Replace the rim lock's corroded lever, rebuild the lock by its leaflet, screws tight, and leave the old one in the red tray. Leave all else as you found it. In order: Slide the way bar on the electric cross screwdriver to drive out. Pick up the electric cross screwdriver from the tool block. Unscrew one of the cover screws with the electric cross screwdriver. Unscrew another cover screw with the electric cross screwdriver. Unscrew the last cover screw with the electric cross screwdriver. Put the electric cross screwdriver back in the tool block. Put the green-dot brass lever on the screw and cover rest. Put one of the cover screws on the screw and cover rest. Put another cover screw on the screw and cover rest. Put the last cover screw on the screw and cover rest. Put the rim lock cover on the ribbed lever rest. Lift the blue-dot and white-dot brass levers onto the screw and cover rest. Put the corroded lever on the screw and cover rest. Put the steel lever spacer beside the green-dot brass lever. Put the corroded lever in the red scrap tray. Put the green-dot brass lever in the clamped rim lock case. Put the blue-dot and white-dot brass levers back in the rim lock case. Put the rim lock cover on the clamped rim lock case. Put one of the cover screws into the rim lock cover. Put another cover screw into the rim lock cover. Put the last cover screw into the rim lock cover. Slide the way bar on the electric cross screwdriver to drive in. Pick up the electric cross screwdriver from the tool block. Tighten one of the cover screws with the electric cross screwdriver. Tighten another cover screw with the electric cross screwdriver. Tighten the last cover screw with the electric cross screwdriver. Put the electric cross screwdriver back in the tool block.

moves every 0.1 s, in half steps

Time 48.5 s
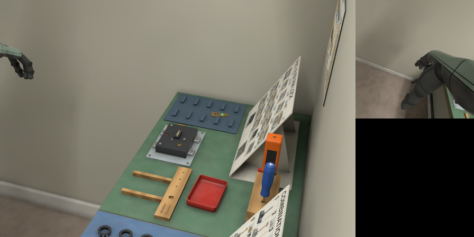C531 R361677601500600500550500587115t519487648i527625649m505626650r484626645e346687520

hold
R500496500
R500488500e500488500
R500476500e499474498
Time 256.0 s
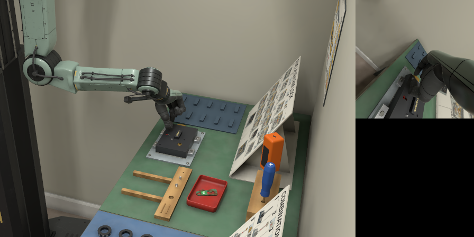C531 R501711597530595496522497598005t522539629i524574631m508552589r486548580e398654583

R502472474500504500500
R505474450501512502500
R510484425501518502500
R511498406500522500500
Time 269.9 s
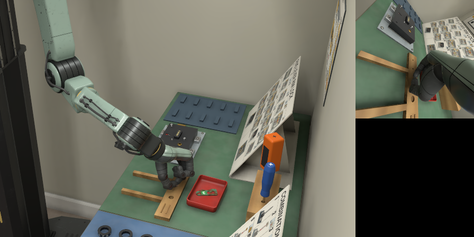C531 R506719522523596482567497574000t522543629i525565631m508553581r487549573e418653569

R499484503
R495478516
R489476535
R480468560
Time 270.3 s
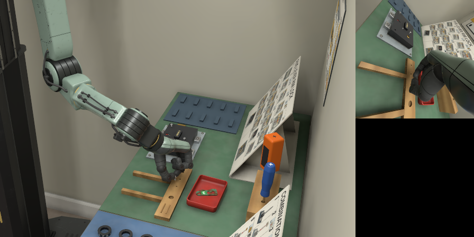C531 R504714527523596482567498574000t522543629i525565631m508553581r487550572e415653572

R477460580500496500500t501504498i501497498r500500499
R474466588502486499500
R474480584502474499500m500501499r500501499
R476492578502468499500t500505498i500496498m500501498r500501498
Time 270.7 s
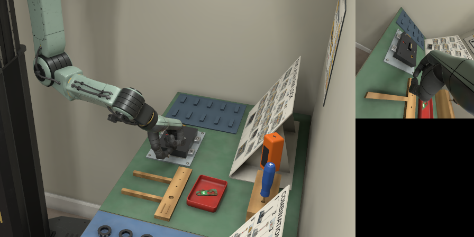C531 R498707546526595485557498582000t522543629i525565631m508553580r486550571e406654582

R479496572502464499500i500495498m500501497r500501498
R480498569503462501500t501506497i501495497m500500497r500501498
R480500569501464502500i501494497r500501498
R479502568501466502500m500500498
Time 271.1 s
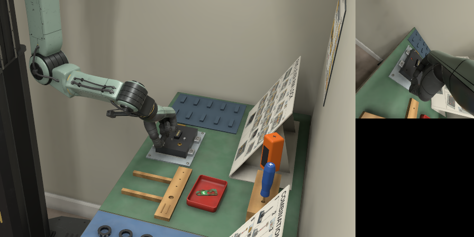C531 R494707561528596492533498594000t522543629i525565631m508554577r486552568e403654584

R482502559502468499500
R489514535502480499500
R496528514503492501500
R499522503i501495497
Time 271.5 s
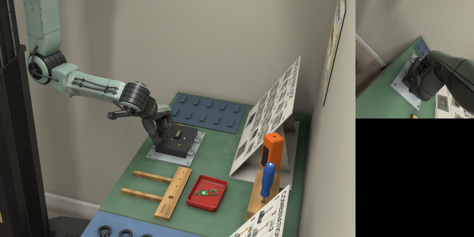C531 R492710568529596496521497598000t522543629i525565631m508554576r486552568e401654585

Rt500504498i500497498
Rt500503498m500500502r500499501
Rm500499503r500499502
Rm500499504r500499503
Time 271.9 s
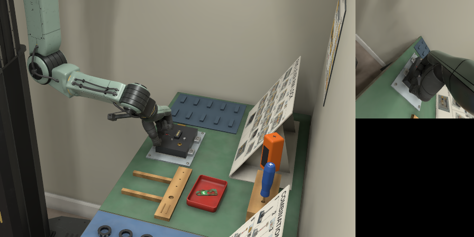C531 R492711568529596497521497598000t522543629i525565631m508553577r486551569e401654585

hold
hold
R502502499
R503504501
R501506502
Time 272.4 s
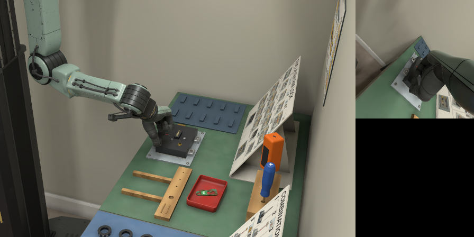C531 R492711568529596497521497598000t522543628i525565631m508553580r487550571e401654585

R500506500
R500504500
hold
R498500501
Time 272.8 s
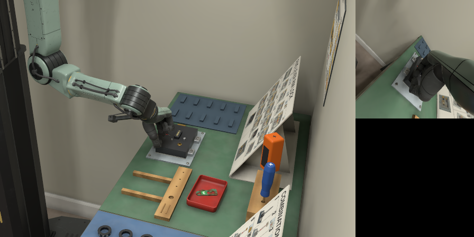C531 R492712568529596497521497598000t522543628i525565631m508553580r486550571e401654585

hold
R499502498
hold
R502502499
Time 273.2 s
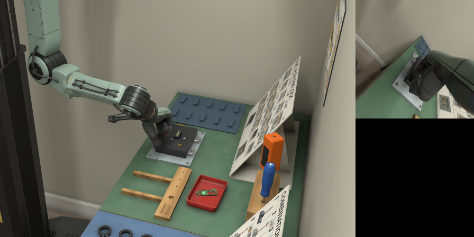C531 R492712568529596497521497598000t522543628i525565631m508553580r487550571e401654585

hold
hold
hold
R500500500
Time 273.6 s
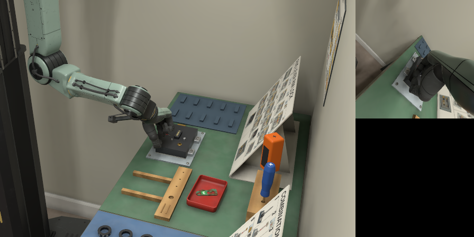C531 R492713568529596497521497598000t522543628i525565631m508553580r486550571e401654585

hold
hold
R500502500
Rt500502499i500498499
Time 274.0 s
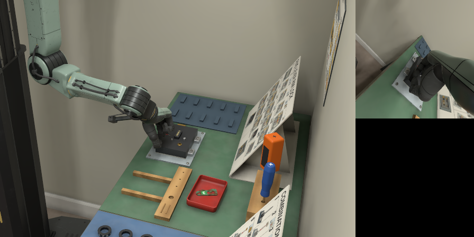C531 R492713568529596497521497598000t522543628i525565631m508553580r487550571e401654585

Rt500501500i500499500
Rt500499500i500500499
Ri500501500
Rt500498500
Rt500498500i500501500
Rt500496500i499504500
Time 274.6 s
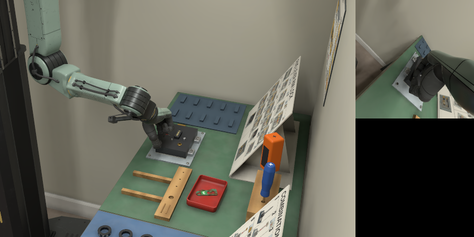C531 R492713568529596497521497598000t522541628i525567631m508553580r487550571e401654585

Rt500495500i499507499m500500503r500499503
Rt500497501i499506500m500500506r500498505
Rt500500501m500500507r500499506
Rt500501500i500501500m500500505r500499505
